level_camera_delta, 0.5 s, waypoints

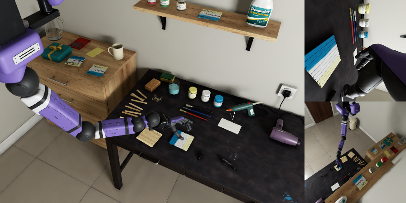R 193 1053 857, 67 66 -34, 46 0 89, 63, tips 15 7 122, 21 99 120, 4 70 123, -12 72 119, -28 97 101. Base. Camera 1143, 1 69 72, 100 -1 0

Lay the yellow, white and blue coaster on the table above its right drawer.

R500500500500500500483t500508500i500491502m500490500r500490500l500495502 B500500500
